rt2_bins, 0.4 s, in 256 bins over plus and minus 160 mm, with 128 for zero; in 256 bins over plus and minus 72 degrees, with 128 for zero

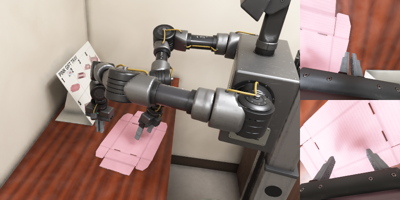R 446 18 43, 27 11 -96, -29 -94 -19, 84. L 623 94 70, 2 0 -100, 100 -1 2, 6. Base. Camera 166 918 830, 23 -81 -54, -95 -31 6

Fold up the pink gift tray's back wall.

0 133 131 128 153 162 79 88 127 98 118 129 127 128 236 128 128 128
